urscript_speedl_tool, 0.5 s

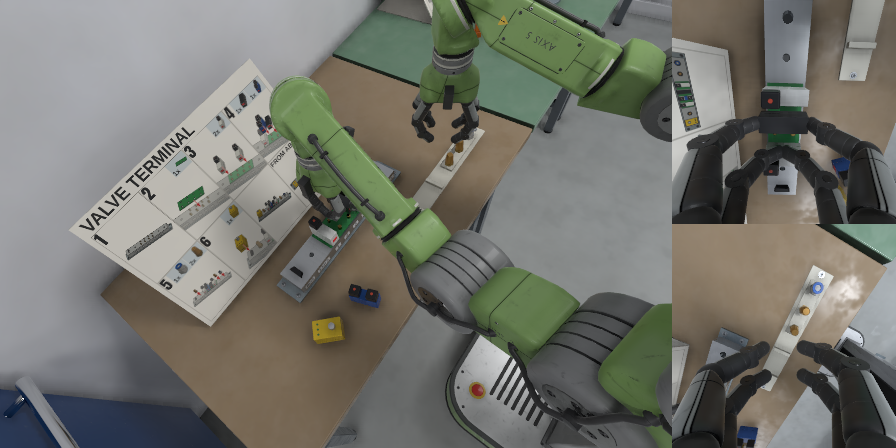R 100 570 498, -2 100 0, 98 2 -18, 29, tips 18 -23 146, 18 22 146, -18 22 147, -18 -23 146. L -116 613 379, 0 100 -1, 80 -1 -60, 47, tips 19 30 146, 18 -33 146, -18 -6 146, -18 3 146. Base. Camera 699, -16 86 48, 98 18 0

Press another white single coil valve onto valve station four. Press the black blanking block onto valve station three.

speedl(in_tool([0.049, 0.085, 0.065, -0.01, -0.02, -0.97]), a=5) # right
rq_move(196) # right
set_thumb([0.000, 0.000, 0.000]) # right
set_index([0.000, 0.000, 0.000]) # right
set_middle([0.000, 0.000, 0.000]) # right
set_ring([0.000, 0.000, 0.000]) # right
speedl(in_tool([0.000, 0.001, 0.009, 0.00, 0.00, 0.00]), a=5) # left
rq_move(190) # left
set_thumb([0.000, 0.000, 0.000]) # left
set_index([0.000, 0.000, 0.000]) # left
set_middle([0.000, 0.000, 0.000]) # left
set_ring([0.000, 0.000, 0.000]) # left
set_base([0.000, 0.000, 0.000])
